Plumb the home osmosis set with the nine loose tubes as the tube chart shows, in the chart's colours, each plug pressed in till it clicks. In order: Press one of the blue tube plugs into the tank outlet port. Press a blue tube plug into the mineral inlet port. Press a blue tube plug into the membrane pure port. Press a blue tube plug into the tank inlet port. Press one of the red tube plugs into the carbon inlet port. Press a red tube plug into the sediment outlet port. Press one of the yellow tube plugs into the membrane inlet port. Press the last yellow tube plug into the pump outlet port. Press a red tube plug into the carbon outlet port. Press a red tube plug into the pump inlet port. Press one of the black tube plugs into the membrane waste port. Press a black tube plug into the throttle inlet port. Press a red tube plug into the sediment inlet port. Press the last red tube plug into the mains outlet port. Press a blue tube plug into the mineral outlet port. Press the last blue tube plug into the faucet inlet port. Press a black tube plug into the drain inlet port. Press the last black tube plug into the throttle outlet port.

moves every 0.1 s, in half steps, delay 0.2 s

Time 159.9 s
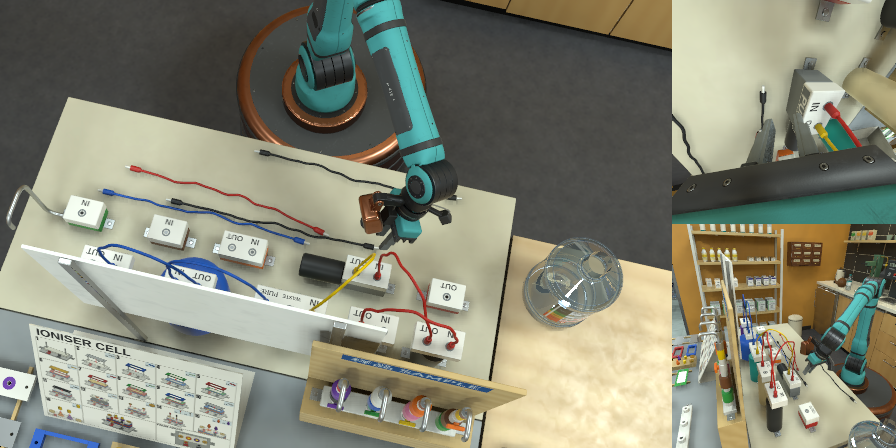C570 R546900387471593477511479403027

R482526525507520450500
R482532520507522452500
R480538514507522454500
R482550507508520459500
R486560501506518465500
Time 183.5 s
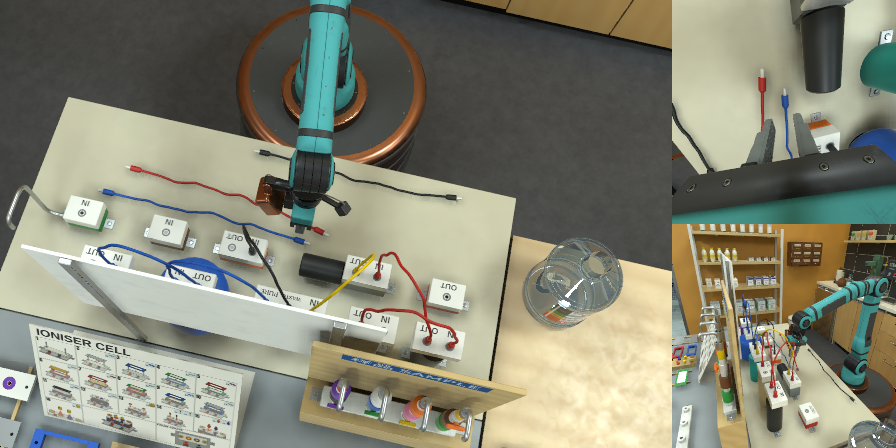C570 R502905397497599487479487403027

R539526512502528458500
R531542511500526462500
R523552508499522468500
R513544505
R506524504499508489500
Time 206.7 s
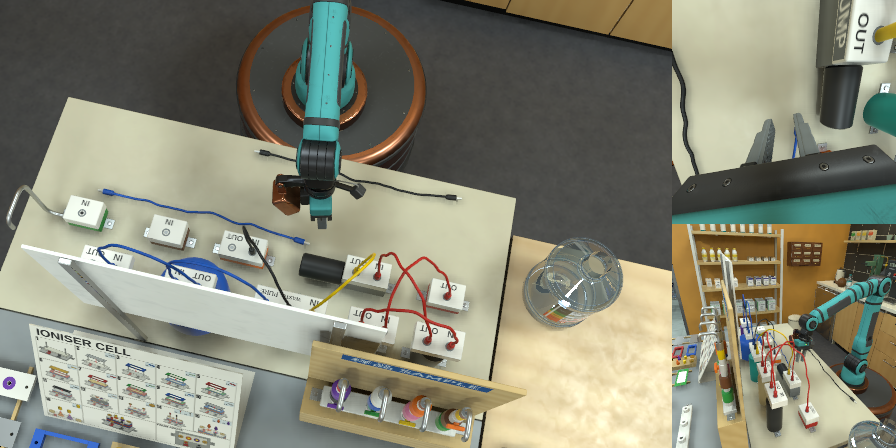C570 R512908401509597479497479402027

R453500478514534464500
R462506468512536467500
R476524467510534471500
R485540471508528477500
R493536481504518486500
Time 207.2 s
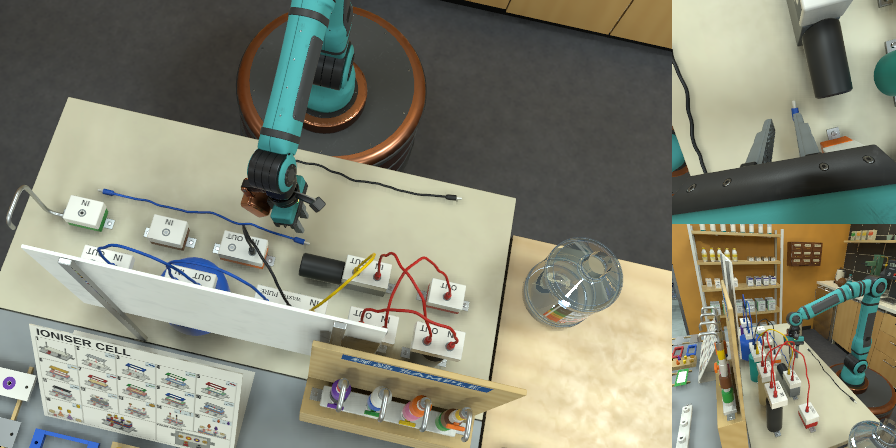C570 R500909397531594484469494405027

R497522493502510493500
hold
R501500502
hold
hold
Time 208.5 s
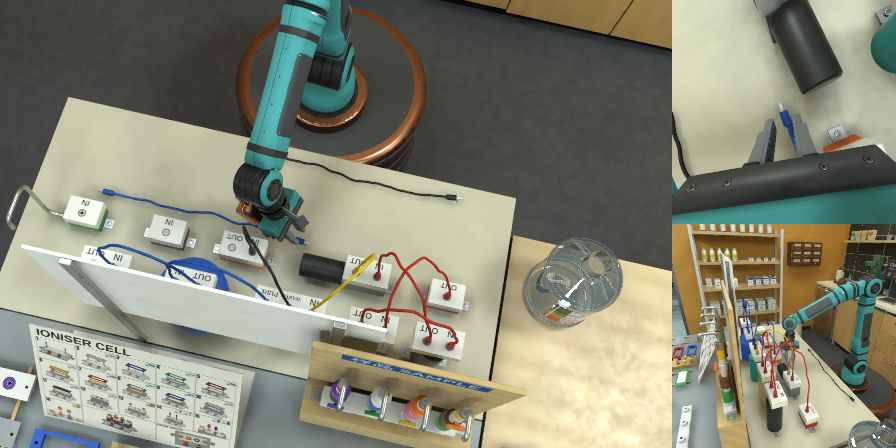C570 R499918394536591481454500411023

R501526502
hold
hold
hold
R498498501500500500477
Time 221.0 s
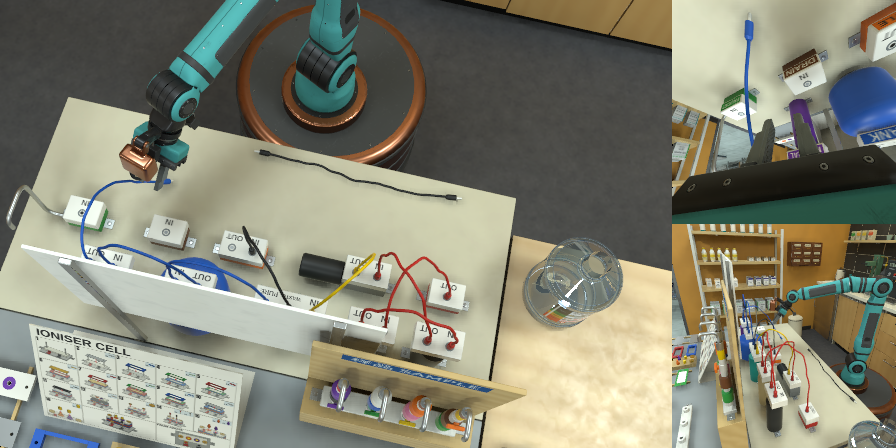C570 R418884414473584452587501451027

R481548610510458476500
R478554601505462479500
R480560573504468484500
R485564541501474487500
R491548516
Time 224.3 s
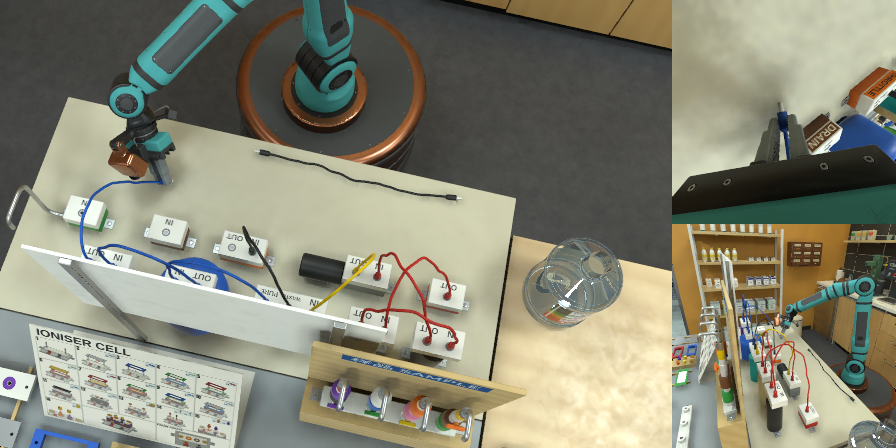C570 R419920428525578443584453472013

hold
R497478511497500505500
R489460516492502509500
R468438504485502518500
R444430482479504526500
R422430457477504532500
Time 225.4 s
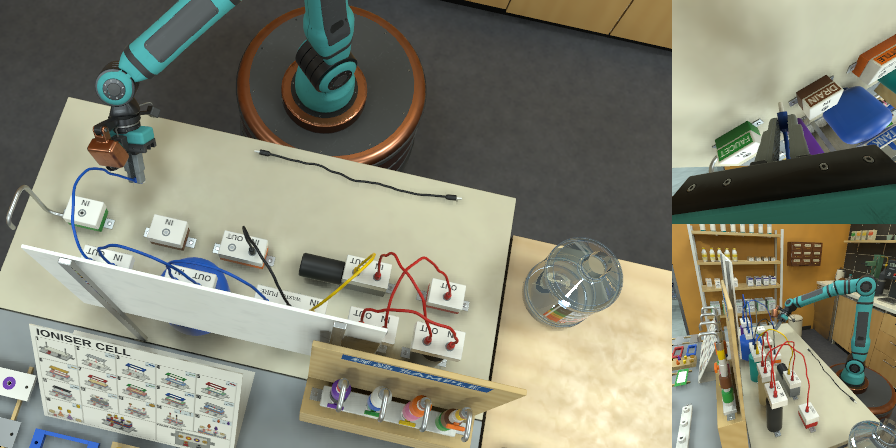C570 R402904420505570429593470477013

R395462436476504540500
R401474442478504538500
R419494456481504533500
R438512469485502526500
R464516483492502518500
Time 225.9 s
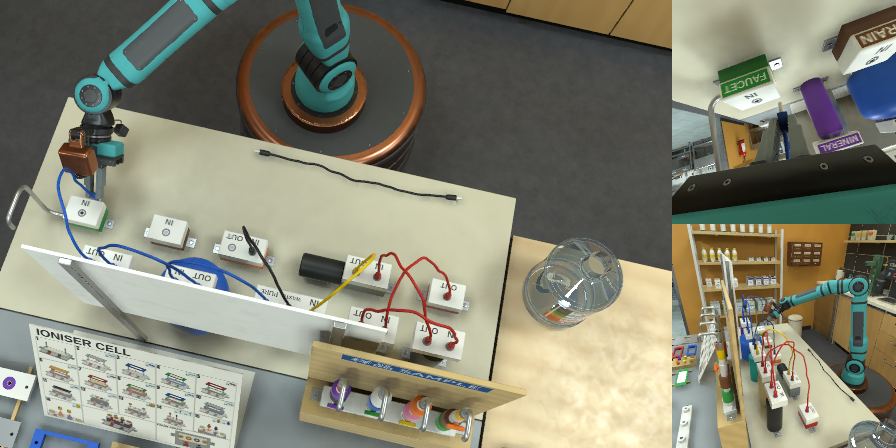C570 R383897408489558420597490479013

hold
hold
R502498500
hold
hold
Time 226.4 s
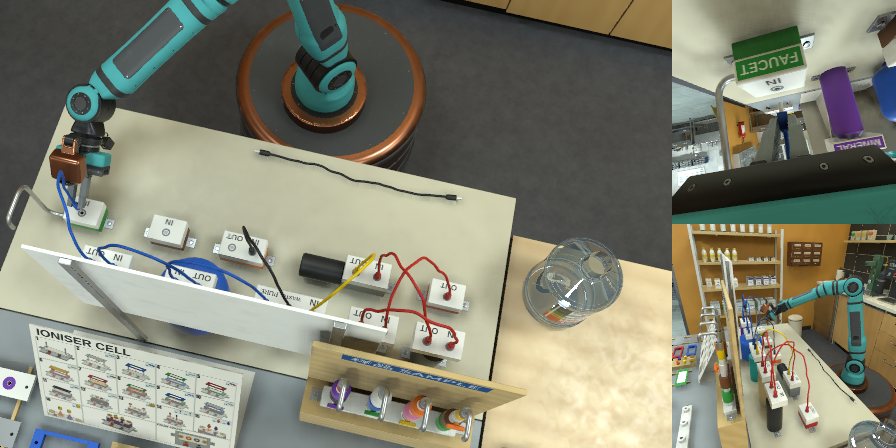C570 R374899404481551416598500478013

hold
R502506502498500500500
R502516502
R502524502498500502500
R502524502498500502500
R502524502
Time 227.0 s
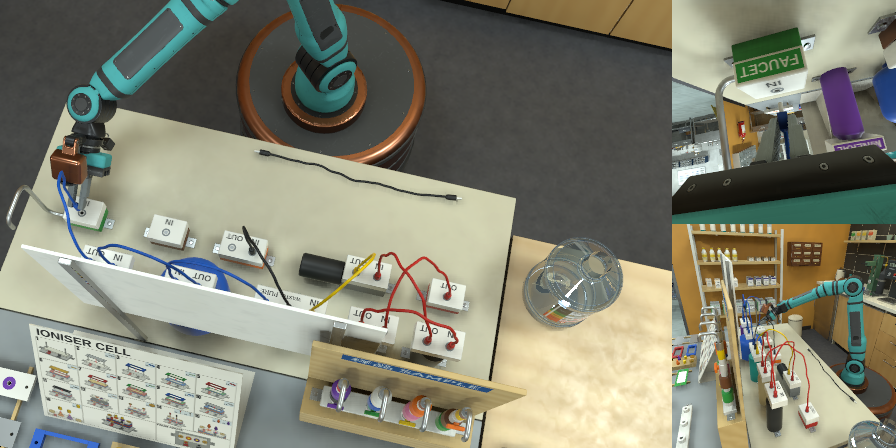C570 R374901404481551416598500478013

R502524502
R502526500
R502524500
R502526500
R502524500
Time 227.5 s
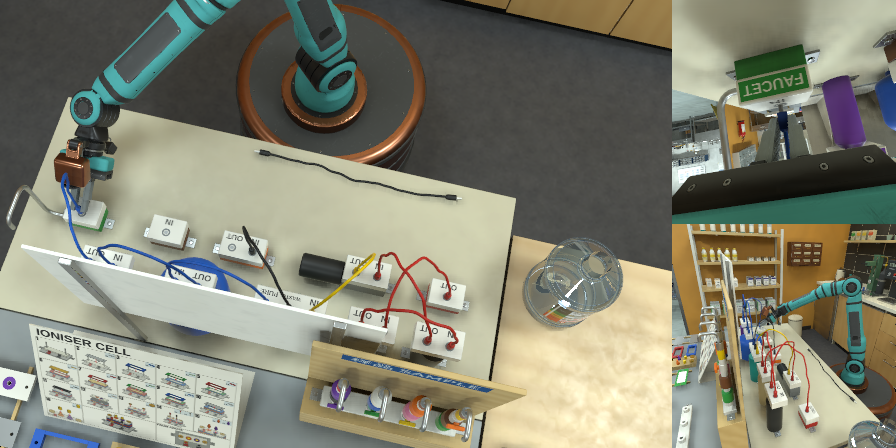C570 R374906404480550415598501478013

R502524500
hold
hold
hold
R502508500
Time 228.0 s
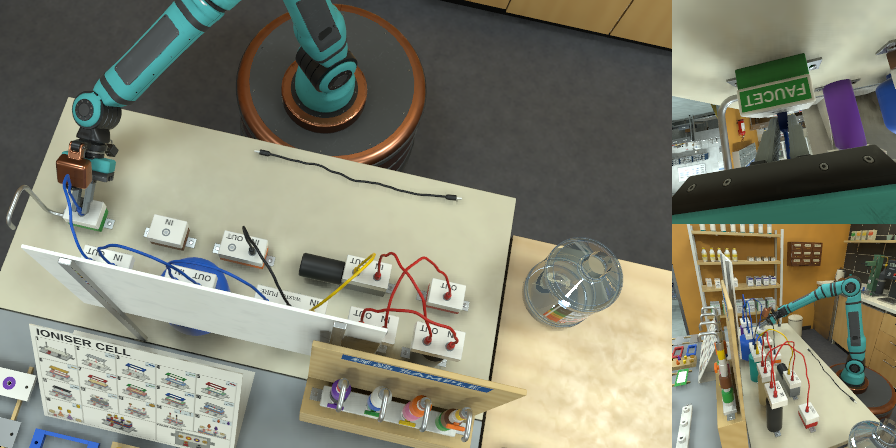C570 R375907404480548415598501478013

R502502500
R502500500
hold
hold
hold
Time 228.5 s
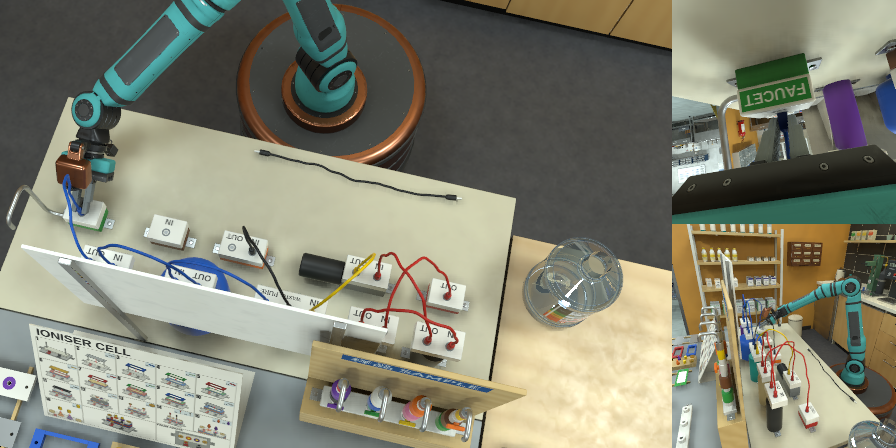C570 R374907404481550415598501478013

R502496500502500500509
R502492500500500500514
R502490500
hold
hold
hold
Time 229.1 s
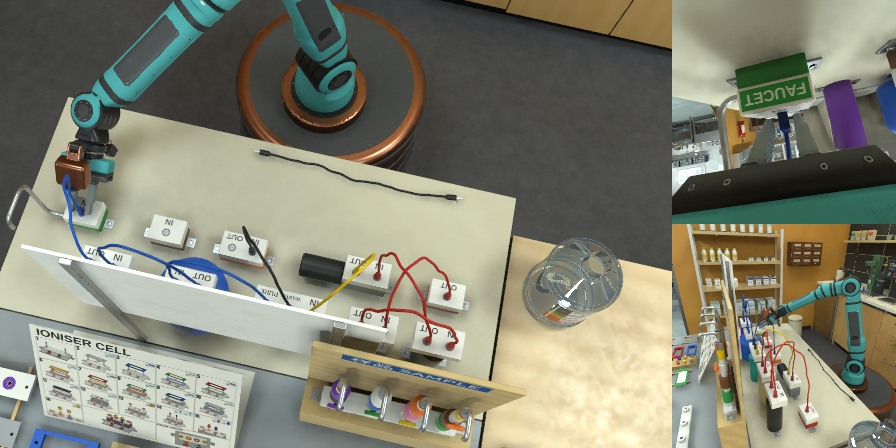C570 R374907404481550415598501478027

R502496502
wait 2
R507480523505494505500
R514466544508488510500
R522460563514480519500
R530468567519472523500
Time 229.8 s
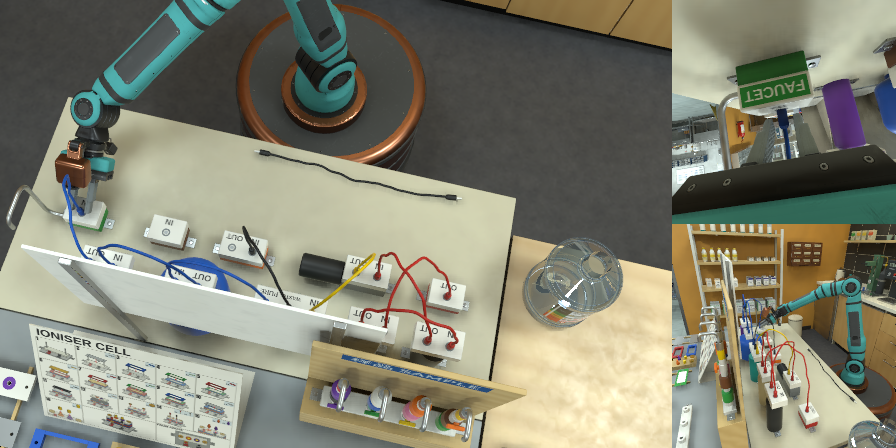C570 R375905406482551416598503480027

R535484561524468524500
R539496553527466525500
R548504544530468524500
R553508540531468523500
R561510537531468523500
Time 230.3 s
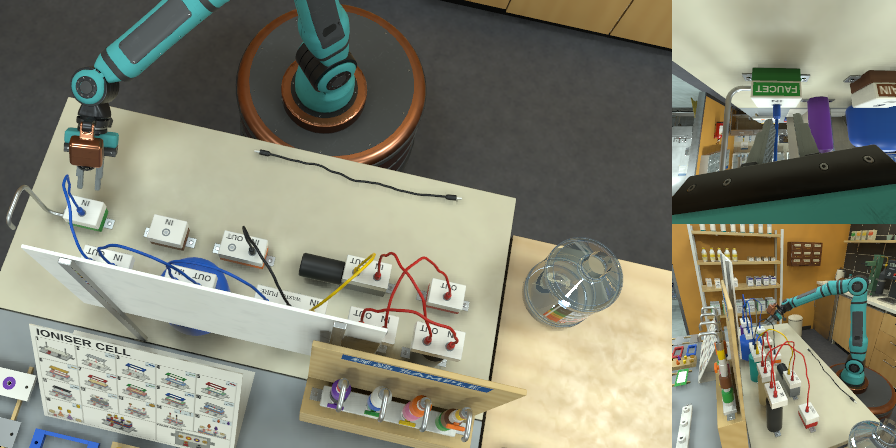C570 R381901417488560421598519500027

R567510537535468521500
R572510536536470521500
R577510535537472519500
R580508535536472520500
R583508535536472518500
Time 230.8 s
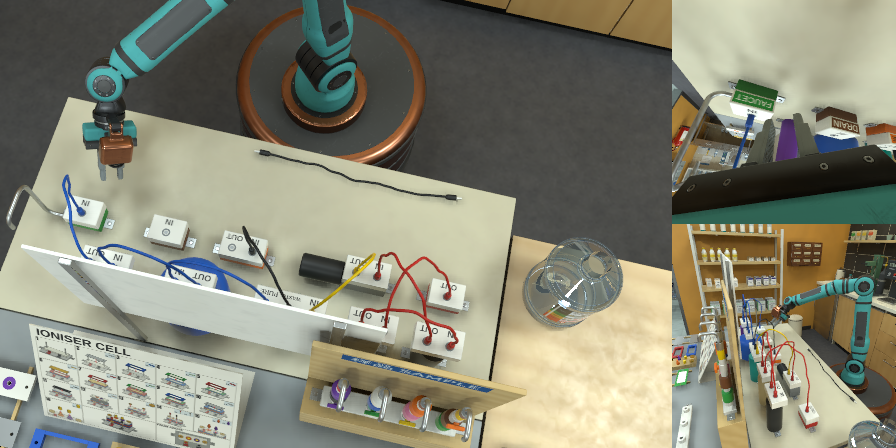C570 R394904425494576436591531528027

R587506535538472519500
R590506533538472517500
R594504532538472517500
R595504531538472518500
R599506533538472519500
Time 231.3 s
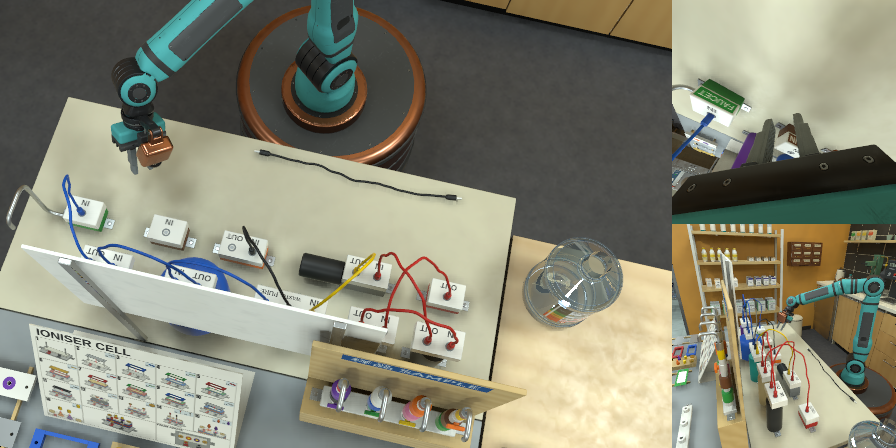C570 R411906431494589456579532553027

R603504533538472519500
R606504533537472518500
R610502533536472518500
R611502533536470518500
R615500534535470520500
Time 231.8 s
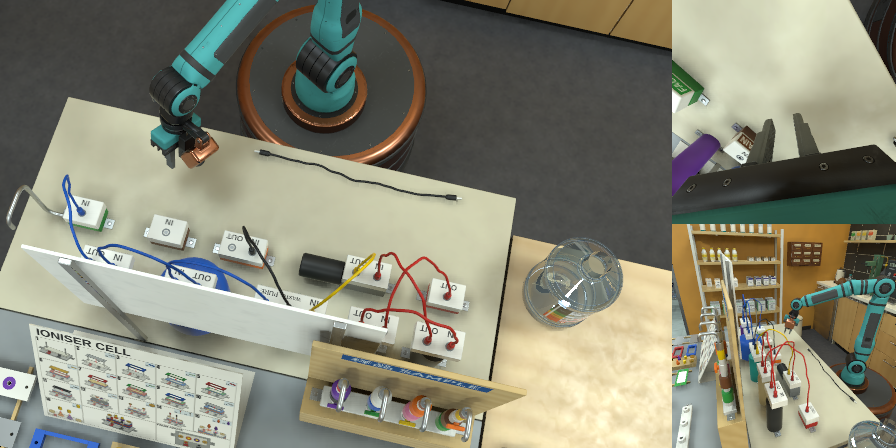C570 R429907437489596476564526572027

R621500534534470519500
R625498536532468519500
R628498535531468521500
R630502535529466521500
R625508532525466521500
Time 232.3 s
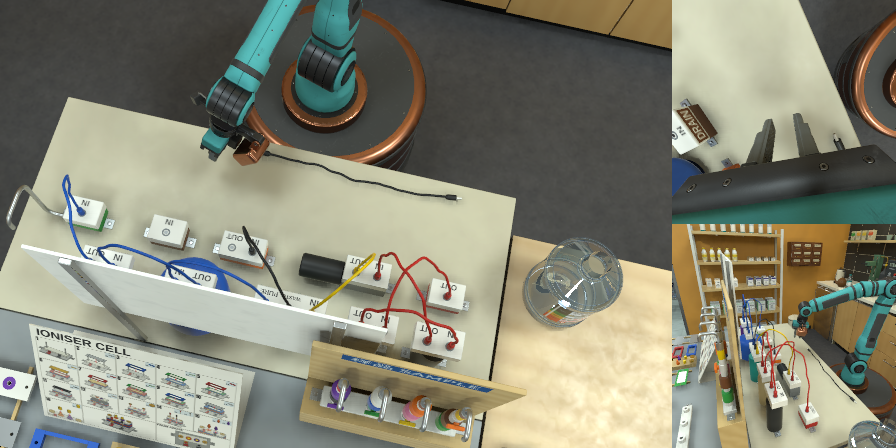C570 R455908444476597497542513590027

R616518531523466519500
R591530524519468517500
R566540518515472514500
R540534511511482510500
hold
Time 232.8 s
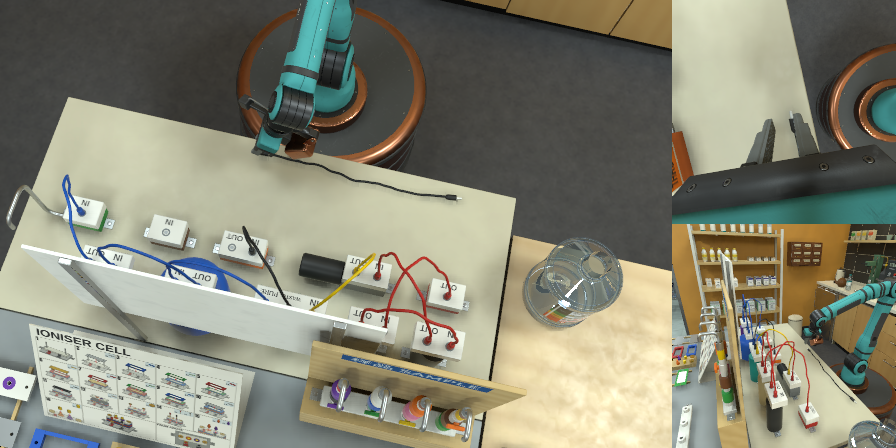C570 R476912450462592505520503598027

R509508503
hold
hold
hold
hold
hold
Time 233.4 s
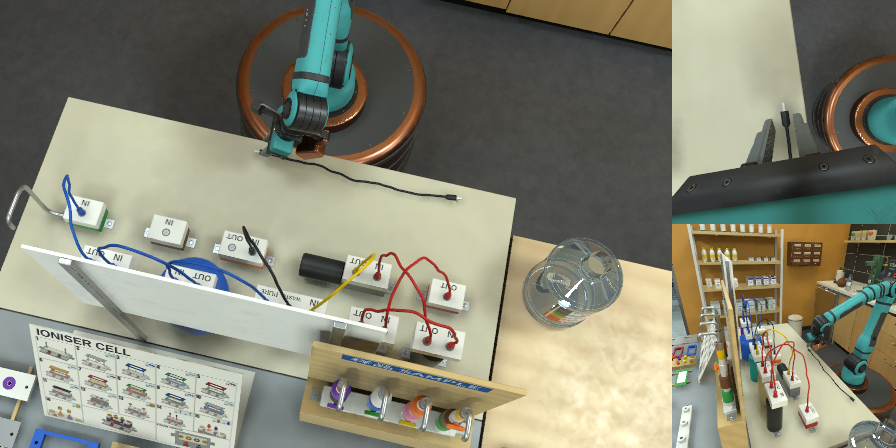C570 R479915450460591506516500599027

hold
R500512502500506500494
R498526502500514500500
R498540502
R500542502
R500536502
R500526502
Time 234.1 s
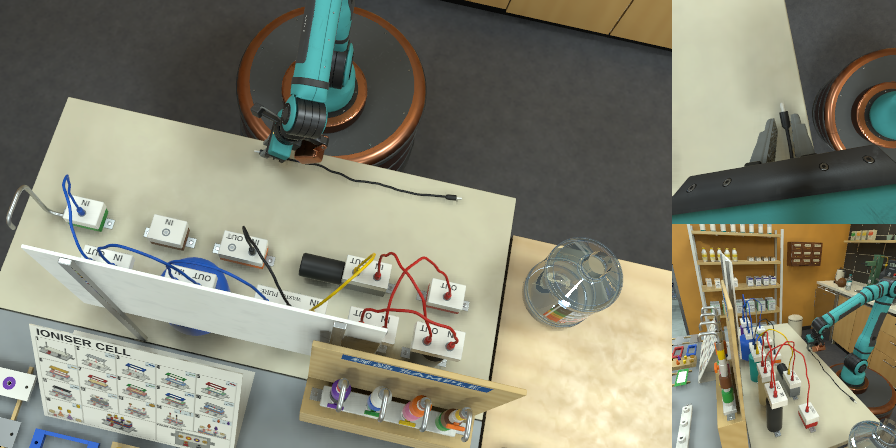C570 R479919450460591508521500598021

hold
hold
hold
R500498502500500500479
hold
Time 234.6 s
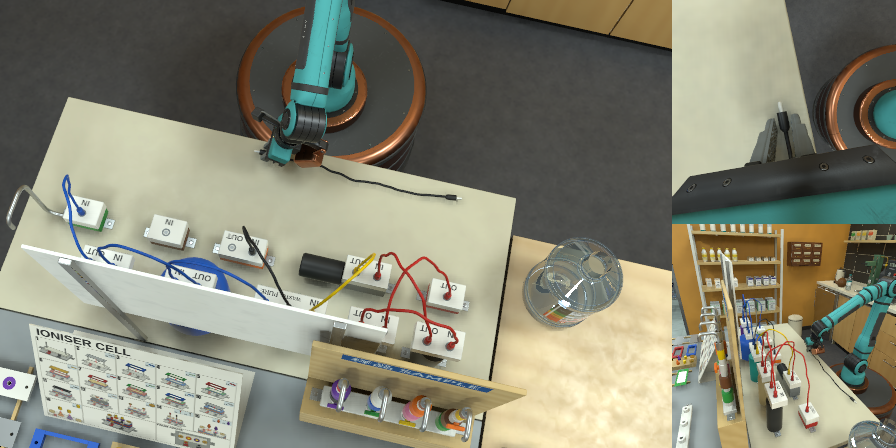C570 R479923450460591509522500598021

hold
hold
hold
hold
R498476500491506498500
R494454499482510494500
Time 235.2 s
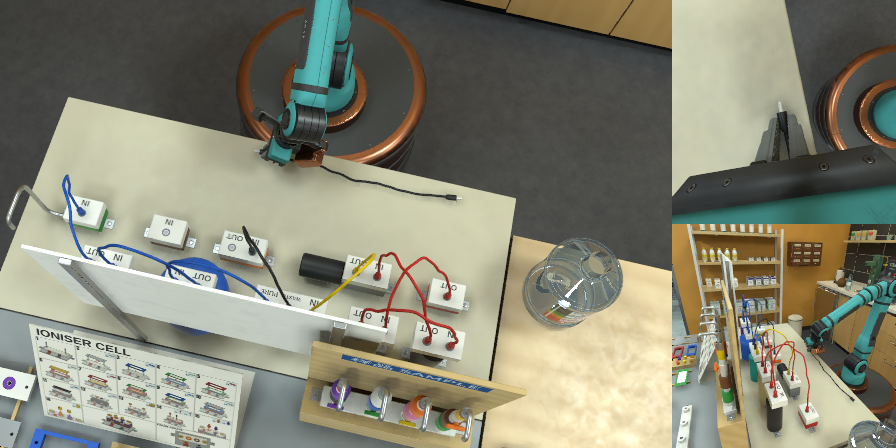C570 R479923450460591509522500598012

R483436496473516490500
R471432493466518486500
R462440490462518481500
R457448488458518479500
R456456487459516478500
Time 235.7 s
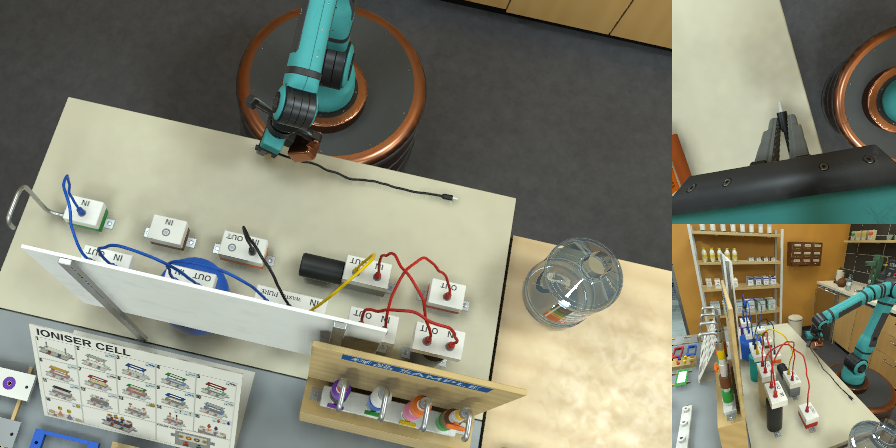C570 R475913449468595496532514594012

R455462487459514477500
R453468487460512476500
R452470486457510473500
R451470486457508472500
R450472483458506472500
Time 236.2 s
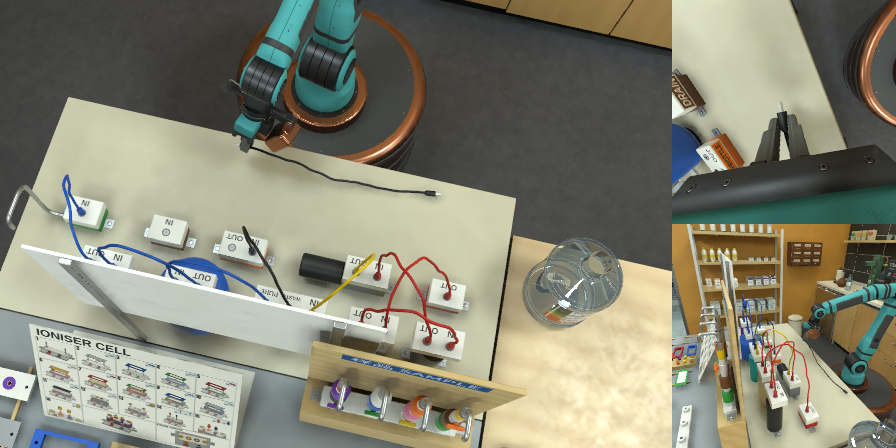C570 R467907446481595475543531585012

R449472479461504472500
R446472477462502469500
R442472471462500468500
R438470468463500465500
R434468463463500465500
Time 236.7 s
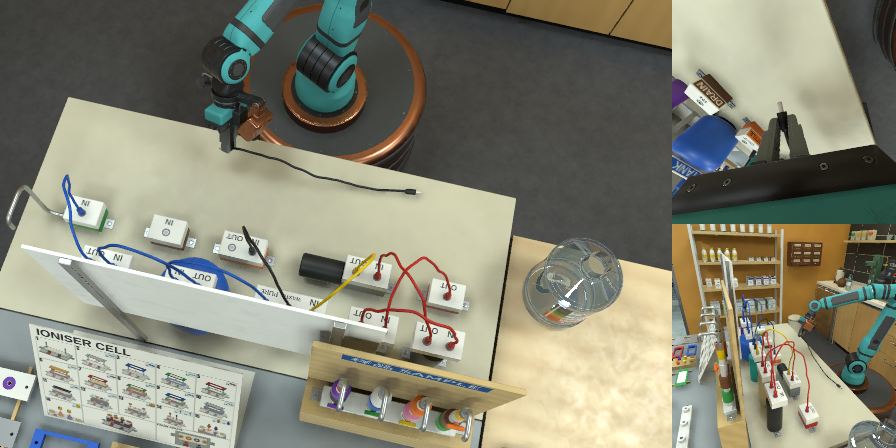C570 R456901442501585448555543572012

R431466456465498464500
R426464448467498462500
R423462441470498459500
R420462430472500457500
R420462421475500457500
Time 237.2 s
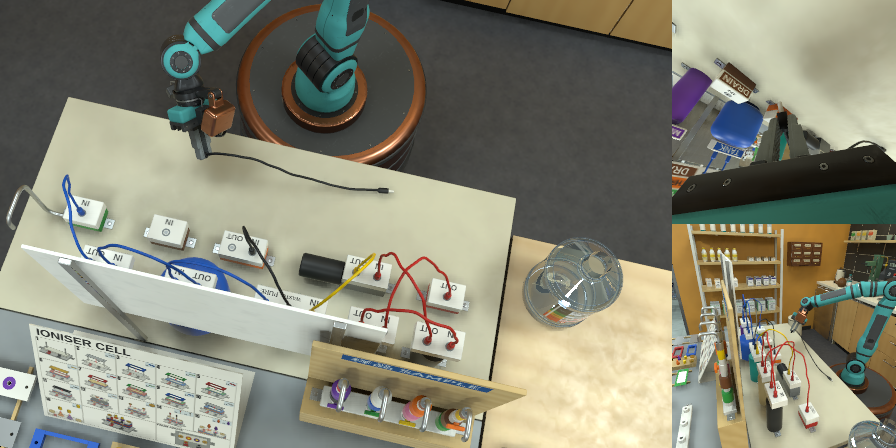C570 R442895433522568430565543562012

R422468411479502454500
R426474401483504452500
R438486392488508452500
R454498385493510452500
R474516385500514456500
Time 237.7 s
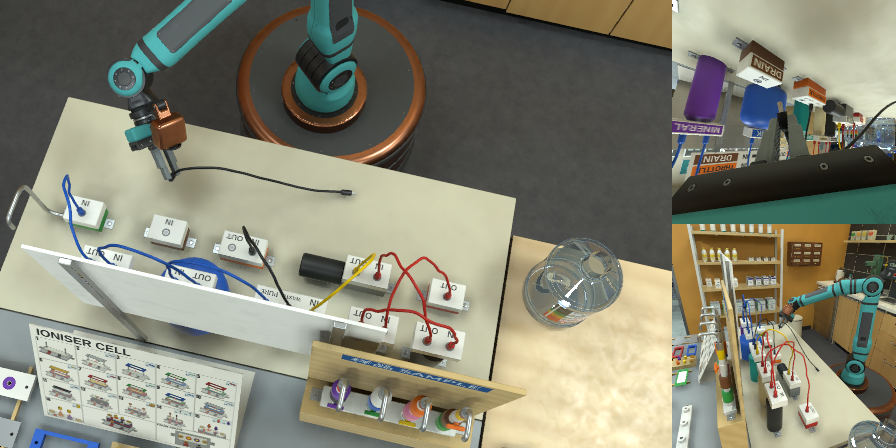C570 R426889415539549422578528556012

R492534393505516460500
R506546413508516465500
R511550439509514473500
R511538465508510482500
hold
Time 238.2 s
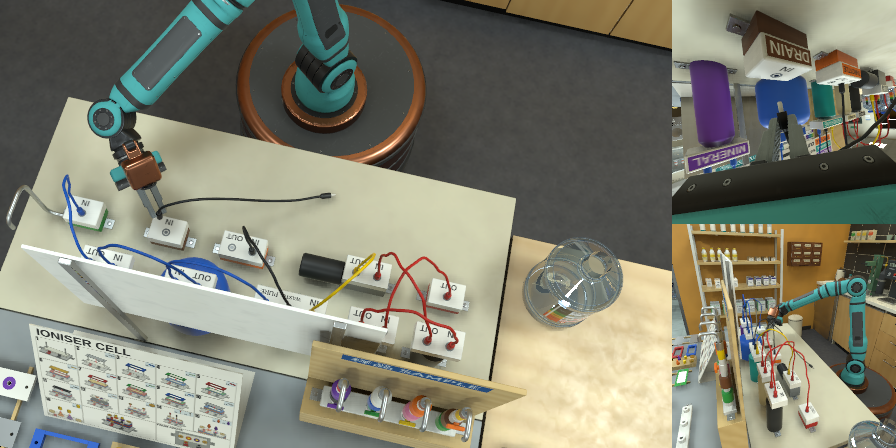C570 R423894396543540419587507549012

hold
hold
R504498500500500500500
hold
hold
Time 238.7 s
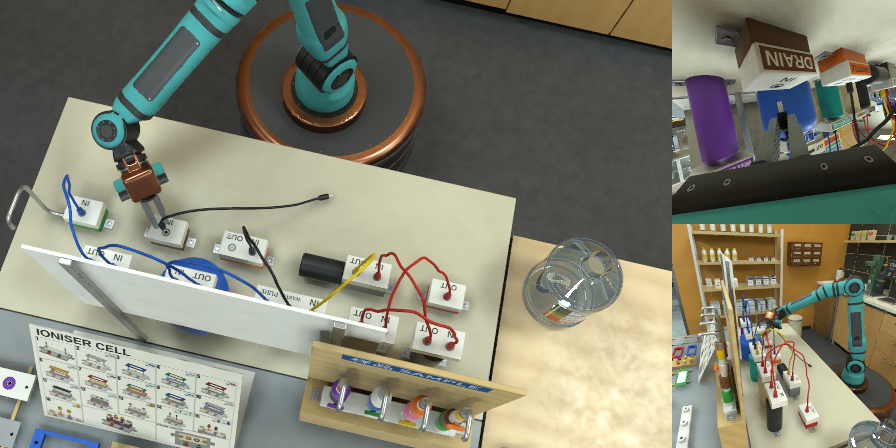C570 R423898393542540418589500546012

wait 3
R502498501
R502500501
R504510502498500499500
R504520502497502496500
R504526502
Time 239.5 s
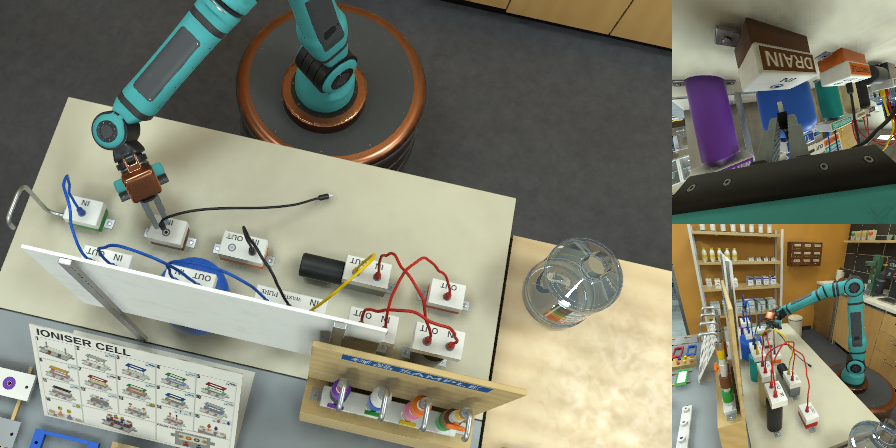C570 R423899393542540418589500546012

R502526501
R502524501500500500500
R502524501
R504526502
R504526502
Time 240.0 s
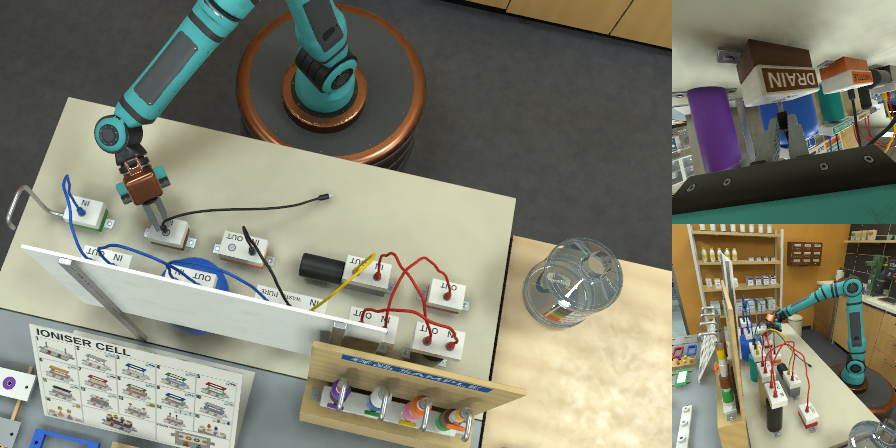C570 R424904393542538418589499545012

R504528502
R504526502
hold
hold
hold
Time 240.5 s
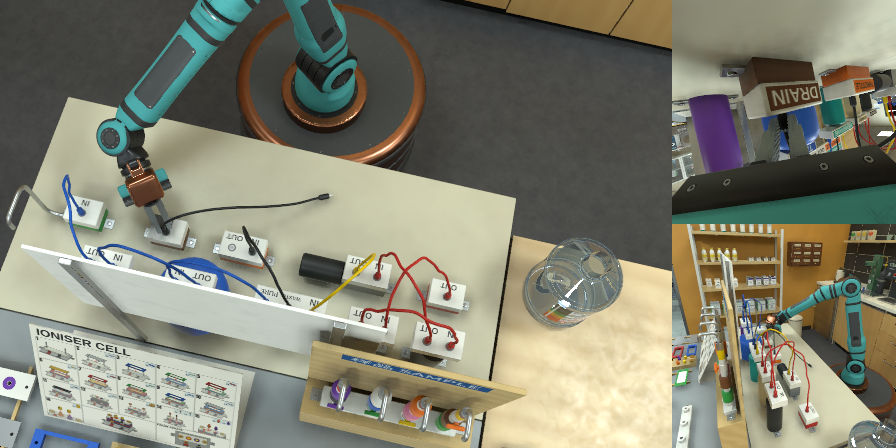C570 R424907393542536417589500545013

hold
hold
hold
hold
R502508501
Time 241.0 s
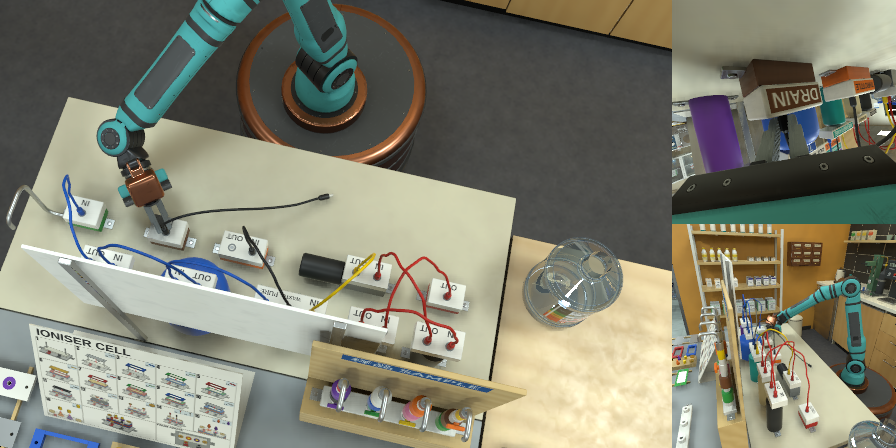C570 R424908393542536417589500545012

R502502501
hold
hold
hold
R504496502502500501509
R504492502502500501515
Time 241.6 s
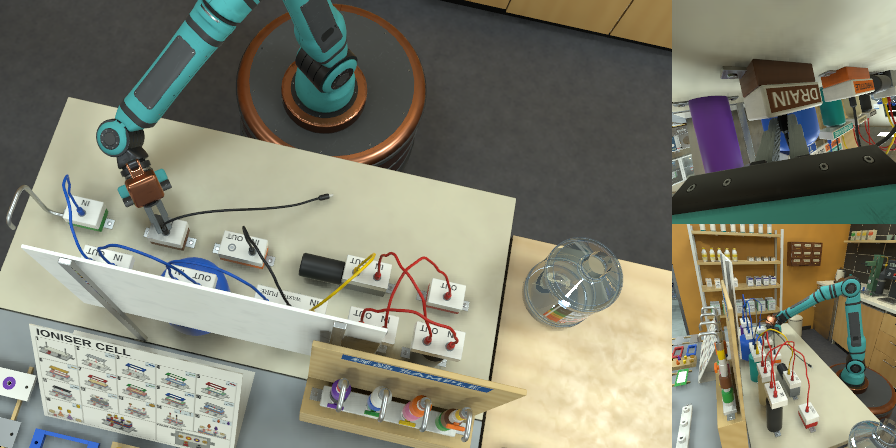C570 R424908393542537417589499545012

hold
hold
hold
hold
R498480521505504498500
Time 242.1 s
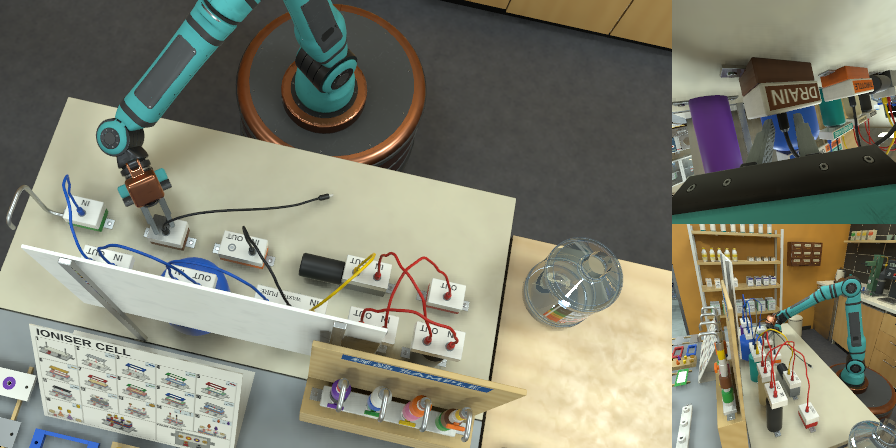C570 R424907393542538418589499545027

R499464542510508494500
R518454558517516488500
R543458561523524485500
R572468553530530483500
R590478544532532481500
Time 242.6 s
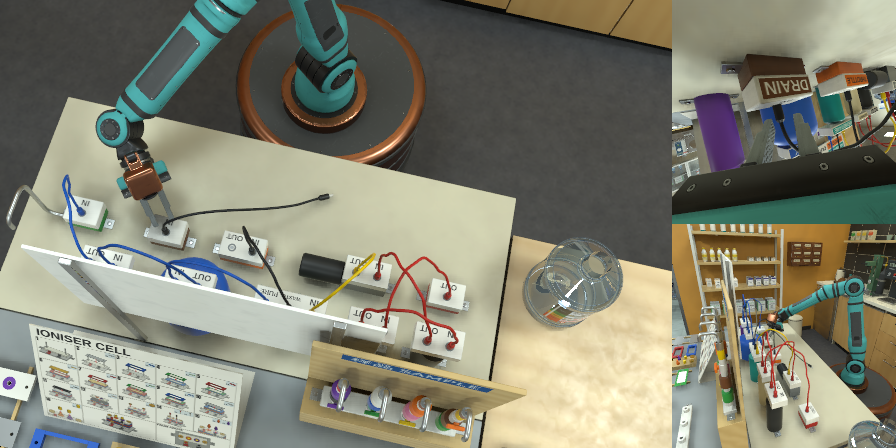C570 R424903398540540418591495542027

R596486534533532480500
R598490529533532481500
R597492525532534481500
R597492526532534482500
R594492524531536482500
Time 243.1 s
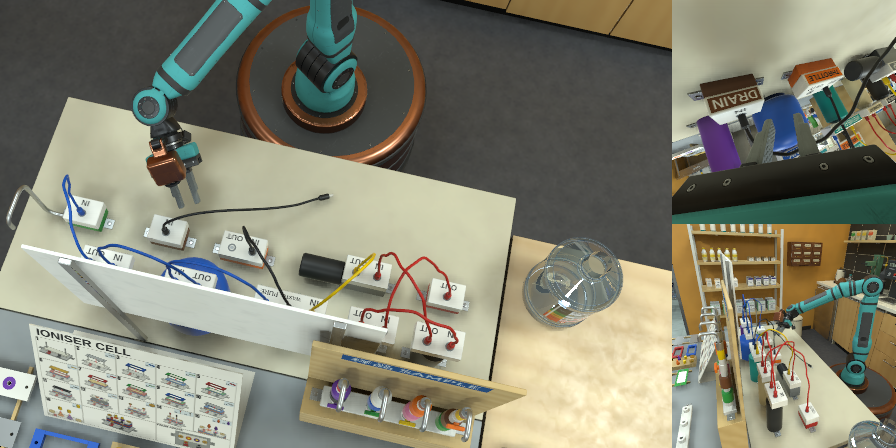C570 R440899407530553420595476519027

R594492524531536485500
R594492524530536485500
R593492524529536485500
R593492524528536485500
R594492524530536484500
